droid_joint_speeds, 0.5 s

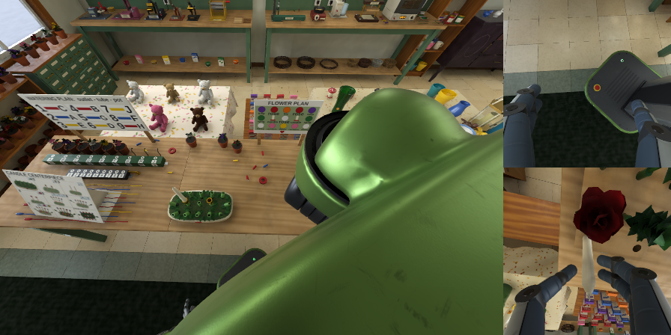R joints 82 32 58 -17 -51 -135, 176 -883 994, 18 -9 -98, 45 89 0, 29, tips 0 -23 145, 12 23 147, -12 23 146. L joints 67 -12 53 1 -87 -40, 160 233 705, 30 -34 -89, -78 -62 -3, 126, tips 0 75 145, 12 -74 147, -12 -74 147. Torso joints 816. Base. Head -42 57. Camera 98 -65 1811, 40 -35 -85, -67 -75 0

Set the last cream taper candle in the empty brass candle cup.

[0.00, 0.00, 0.00, 0.00, 0.00, 0.00, 0.85, 0.000, 0.009, -0.001, 0.000, -0.010, 0.000, 0.000, -0.011, 0.000, 0.00, 0.00, 0.00, 0.00, 0.00, 0.00, 0.00, 0.000, 0.000, 0.000, 0.000, 0.000, 0.000, 0.000, 0.000, 0.000, 0.000, 0.000, 0.000, 0.000, 0.00, 0.00]
